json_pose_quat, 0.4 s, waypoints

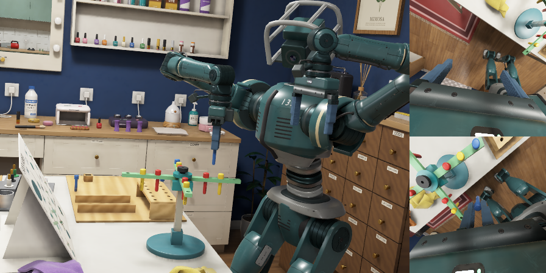R 342 7 293, 0 0 -100, -65 -76 0, 15. L 297 349 418, 0 0 -100, 0 -100 0, 110. Base. Camera 1264 1336 603, -54 -82 -17, -84 54 10
{"right": {"position": [0.342, 0.007, 0.293], "rotation": [0.001, -0.937, 0.349, 0.002], "gripper": 0.015}, "left": {"position": [0.297, 0.349, 0.418], "rotation": [0.001, -1.000, 0.000, 0.000], "gripper": 0.110}, "base": [0.000, 0.000, 0.000]}

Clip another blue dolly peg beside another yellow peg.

{"right": {"position": [0.342, 0.113, 0.295], "rotation": [0.005, -0.940, 0.342, 0.004], "gripper": 0.000}, "left": {"rotation": [0.000, -1.000, 0.000, 0.000]}}
